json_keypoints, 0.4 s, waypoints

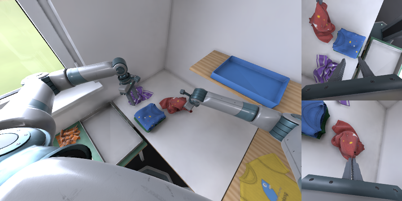R 673 -89 921, 45 5 -89, 83 -40 39, 4. L 523 265 1011, 0 -20 -98, -100 -3 1, 50. Base. Head 18 52. Camera 128 25 1593, 58 19 -79, 31 -95 0
{"right": {"points": [619.2, -94.6, 1028.1, 663.2, -84.3, 916.3, 682.8, -93.8, 925.6]}, "left": {"points": [523.1, 288.6, 1128.2, 487.6, 263.8, 1011.0, 557.7, 265.9, 1010.3]}, "base": [0.0, 0.0, 0.000], "head": [0.315, 0.909]}

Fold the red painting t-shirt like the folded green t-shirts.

{"right": {"points": [578.7, -136.6, 1068.3, 623.0, -113.6, 958.6, 640.6, -121.0, 966.1]}, "left": {"points": [523.1, 288.7, 1128.3, 487.6, 264.0, 1011.0, 557.6, 266.1, 1010.3]}}
